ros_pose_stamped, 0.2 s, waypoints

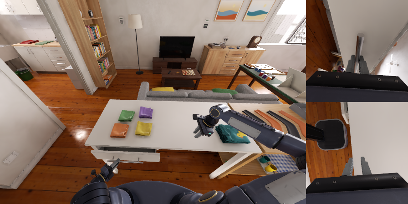R 428 -256 1002, -1 24 -97, 100 1 0, 22. L 320 279 757, 84 -50 -22, 26 0 97, 12. Base. Camera 56 5 1596, 75 4 -66, 5 -100 0
right_pose: {position: {x: 0.4276, y: -0.2556, z: 1.0016}, orientation: {x: -0.698, y: -0.705, z: -0.085, w: 0.089}}
right_gripper: {position: 0.0216}
left_pose: {position: {x: 0.3201, y: 0.2790, z: 0.7572}, orientation: {x: 0.651, y: 0.431, z: 0.273, w: 0.562}}
left_gripper: {position: 0.0115}
base: {forward: 0.0000, left: 0.0000, turn_left: 0.000}

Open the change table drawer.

right_pose: {position: {x: 0.4276, y: -0.2557, z: 1.0012}, orientation: {x: -0.698, y: -0.705, z: -0.085, w: 0.089}}
left_pose: {position: {x: 0.3128, y: 0.2786, z: 0.7576}, orientation: {x: 0.652, y: 0.432, z: 0.270, w: 0.561}}
left_gripper: {position: 0.0000}
base: {forward: -0.0001, left: -0.0001, turn_left: 0.000}
